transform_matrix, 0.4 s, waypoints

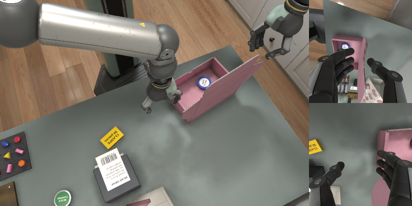R 512 -150 123, 0 1 -100, 3 100 1, 76, tips 0 -47 145, 23 46 147, 0 46 147, -23 45 146. L 598 186 249, 2 -20 -98, 100 0 2, 29, tips 0 24 145, 23 -23 146, 0 -22 146, -23 -23 147. Base. Camera 769 -356 835, -34 24 -91, 58 81 0
right matrix: -1.000 0.028 -0.002 0.512 0.028 1.000 0.005 -0.150 0.002 0.005 -1.000 0.123; gripper: 0.076; thumb: 0.000 -0.047 0.145; index: 0.023 0.046 0.147; middle: 0.000 0.046 0.147; ring: -0.023 0.045 0.146
left matrix: 0.001 1.000 0.018 0.598 0.980 0.003 -0.199 0.186 -0.199 0.018 -0.980 0.249; gripper: 0.029; thumb: 0.000 0.024 0.145; index: 0.023 -0.023 0.146; middle: 0.000 -0.022 0.146; ring: -0.023 -0.023 0.147
base: 0.000 0.000 0.000

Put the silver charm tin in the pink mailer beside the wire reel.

right matrix: -1.000 0.028 -0.003 0.525 0.028 1.000 0.003 -0.296 0.003 0.003 -1.000 0.126; thumb: 0.000 -0.048 0.145; index: 0.023 0.045 0.147
left matrix: 0.000 1.000 0.018 0.598 0.980 0.003 -0.200 0.186 -0.200 0.018 -0.980 0.249; gripper: 0.030; thumb: 0.000 0.025 0.145; index: 0.023 -0.023 0.147; middle: 0.000 -0.023 0.146
